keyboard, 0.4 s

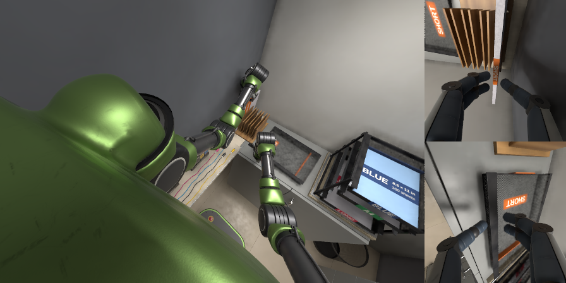R 323 784 412, 48 80 36, 52 -59 62, 28, tips 0 -23 145, 12 22 146, -12 22 146. L 235 601 724, 31 93 21, -73 10 67, 17, tips 0 18 145, 12 -17 146, -12 -17 146. Base. Camera 857, 0 84 54, 100 0 0

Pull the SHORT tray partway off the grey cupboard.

R> d8 f20 w5
